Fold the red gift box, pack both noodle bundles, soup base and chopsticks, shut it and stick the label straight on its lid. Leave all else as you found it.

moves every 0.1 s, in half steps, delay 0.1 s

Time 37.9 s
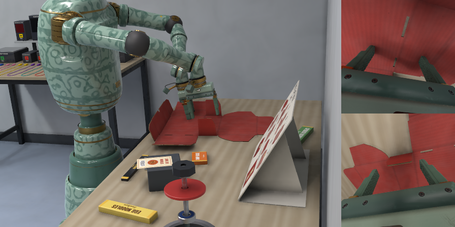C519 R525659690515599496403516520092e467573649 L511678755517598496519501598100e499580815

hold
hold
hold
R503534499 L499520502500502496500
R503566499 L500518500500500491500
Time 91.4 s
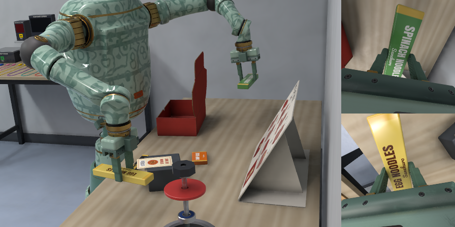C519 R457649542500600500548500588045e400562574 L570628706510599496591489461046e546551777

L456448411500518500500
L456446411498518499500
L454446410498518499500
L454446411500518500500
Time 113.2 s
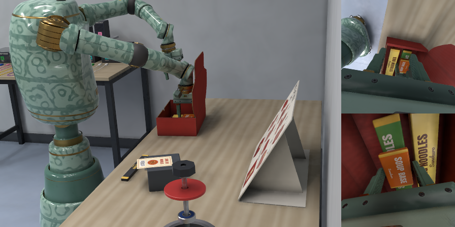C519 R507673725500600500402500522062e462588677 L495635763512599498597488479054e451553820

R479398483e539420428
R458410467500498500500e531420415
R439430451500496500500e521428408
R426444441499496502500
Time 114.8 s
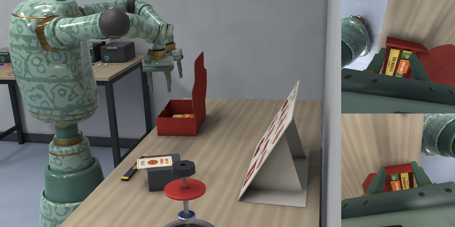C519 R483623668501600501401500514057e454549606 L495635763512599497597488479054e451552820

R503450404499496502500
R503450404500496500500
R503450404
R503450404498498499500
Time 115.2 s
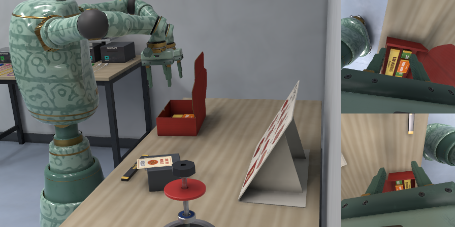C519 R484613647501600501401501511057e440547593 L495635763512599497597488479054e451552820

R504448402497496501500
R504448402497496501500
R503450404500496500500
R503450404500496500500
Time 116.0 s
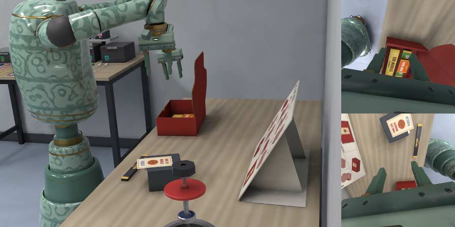C519 R486593608500600500400500507057e419549581 L495635763512599498597488479054e451552820

hold
hold
B500501499
B500507493
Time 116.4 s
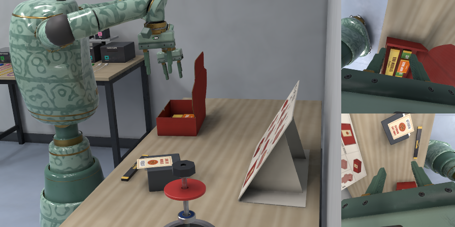C519 R486592607500600500400500507057e419548581 L495635763512599498597488479054e451553820

B500519481
B501532468
B502543458
B502549452
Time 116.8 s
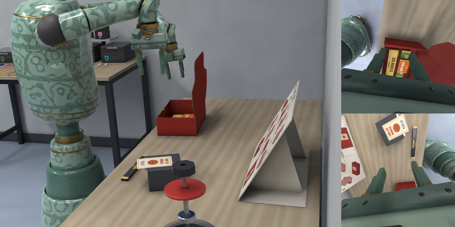C519 R478592609500600500401500514057e411548586 L498635764511599497595488472054e456553824

B502551449
B502549451
B502543457
B501534467
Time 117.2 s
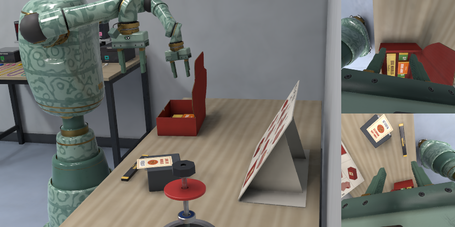C519 R462592618500600500404500528057e393548604 L505635768511599495590488459054e472553832

B501521480
hold
hold
hold
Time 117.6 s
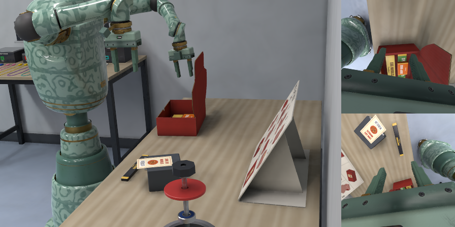C519 R458592621500600499406500533057e386548613 L508635769511599494588488454054e480553835

hold
hold
hold
hold
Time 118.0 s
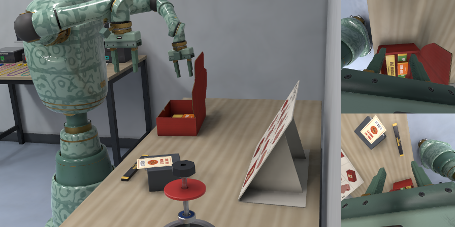C519 R458592621500600500405500533057e386548612 L508635769511599495588488454054e480553835

R500544500
R499586502
R500604500
R500604500
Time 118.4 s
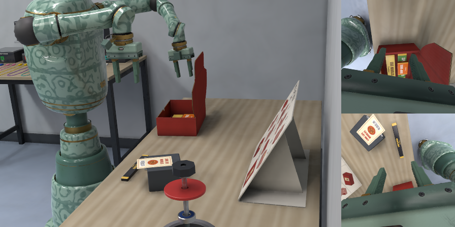C519 R458604621499600500405500533057e386551612 L508635769511599495588488454054e480553835

R502604501
R501604503
R502604501
R500604500e521516501
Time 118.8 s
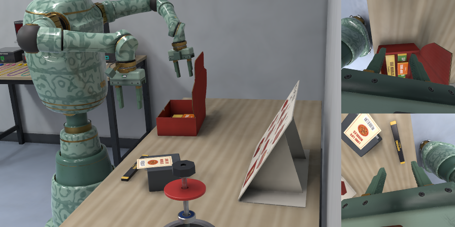C519 R458626621499600500405499532057e387557612 L508635769511599495588488454054e480553835

R500604500501500498500
R502604501
R500606500
R500598500
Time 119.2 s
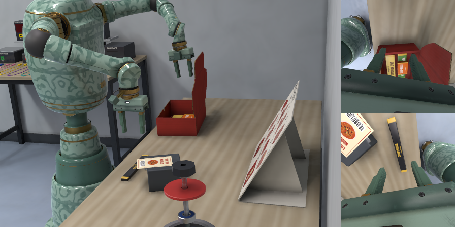C519 R458649621499600500405499532057e392561612 L508635769511599495588488454054e480553835

R500560500
R500520500
hold
hold
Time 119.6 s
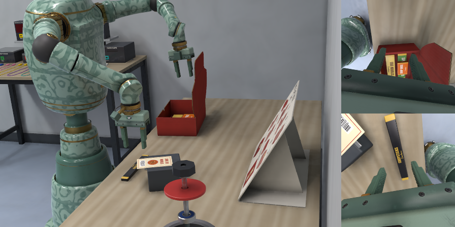C519 R458660621500600500405500532057e397565613 L508635769511599495588488454054e480553835

R499530502
R499562502
R496578503500498500500
R496572503e532528513
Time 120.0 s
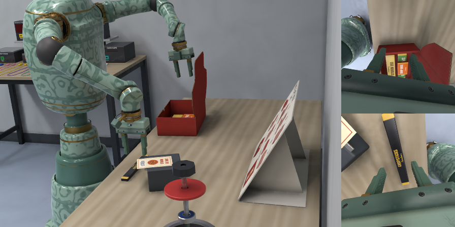C519 R458668621500600500405500532057e400568614 L508635769511599495588488454054e480553835

R496556503
R499536502
R500518500
hold
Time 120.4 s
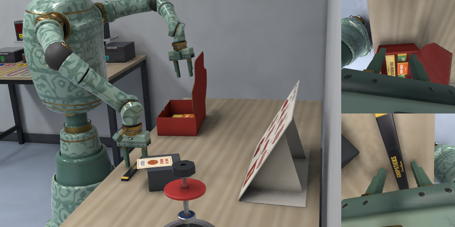C519 R457679622500600500405500531057e405573617 L508635769511599495588488454054e480552835

hold
R499498502500500500477
hold
hold
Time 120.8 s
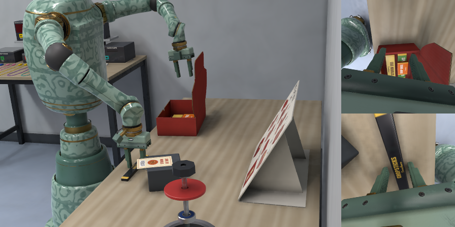C519 R457680622500600500405500531034e405574617 L508635769511599495588488454054e480552835

hold
R498498499500500500488
hold
R500500500
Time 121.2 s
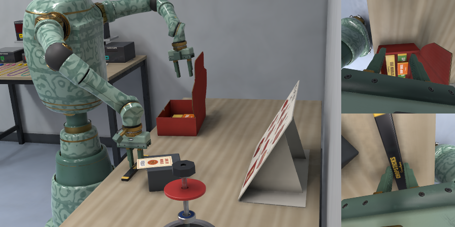C519 R457680622500600500405500531025e405574617 L508635769511599495588488454054e480552835

R500500500
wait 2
R498452499
R499406502
R503388517500498500500
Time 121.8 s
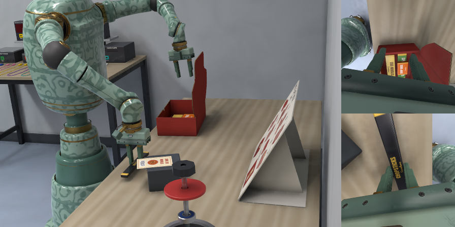C519 R457673621500600500405500531025e404572616 L508635768511599495588488454054e480553835

R510396536
R522422566500498500500e509466500
R530454590
R534476605499496502500
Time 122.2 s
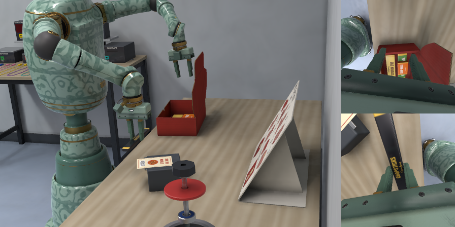C519 R461655631501600500405501530025e399563614 L508635769511599495588488454054e480553835

R535490608
R534496609502496501500
R534496609
R535496608
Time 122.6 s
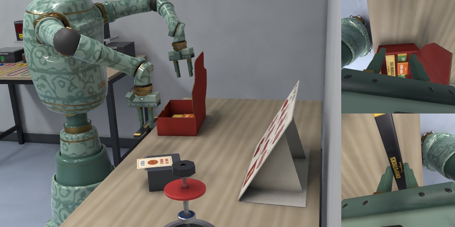C519 R468653654500600500404500528025e413562619 L508635769511599495588488454054e480553835

R535496608500498500500
R535496608500496500500e582496561
R535496608
R537496608503496499500
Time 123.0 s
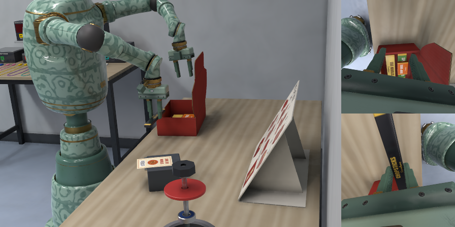C519 R476652677500600499403500526025e430562629 L508635769511599495588488454054e480553835

R535496608
R535496608500498500500
R535496608500498500500
R535496608501496498500
